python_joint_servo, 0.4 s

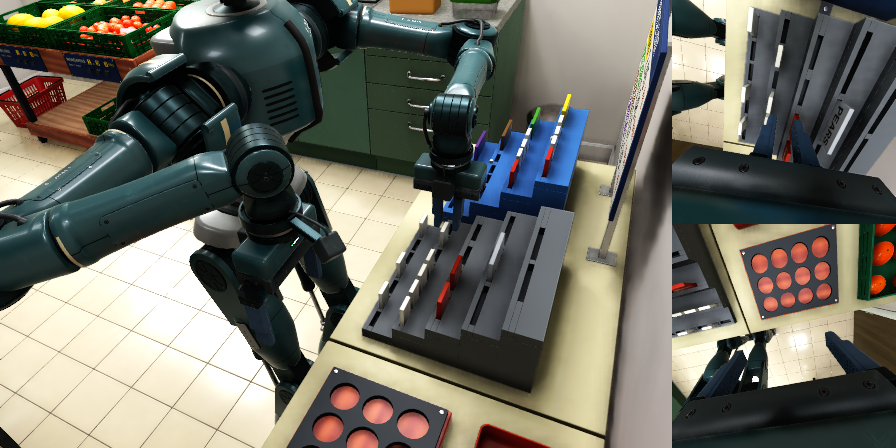R joints 137 89 -124 132 -80 100 -136, 299 -348 283, 0 0 -100, 0 -100 0, 110. L joints 80 16 -87 101 -100 92 -6, 400 -1 175, 0 0 -100, 100 0 0, 22. Torso joints 474. Base. Camera 589 -691 756, -41 66 -63, 89 45 -10
right.servo_j([2.394, 1.555, -2.156, 2.311, -1.401, 1.738, -2.375])
right.gripper.move(0.110)
left.servo_j([1.391, 0.283, -1.519, 1.757, -1.742, 1.599, -0.107])
left.gripper.move(0.022)
torso.move(0.474)
base.move(0.000, 0.000, 0.000)

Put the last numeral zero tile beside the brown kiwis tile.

left.servo_j([1.331, 0.034, -1.581, 1.581, -1.809, 1.550, -0.024])
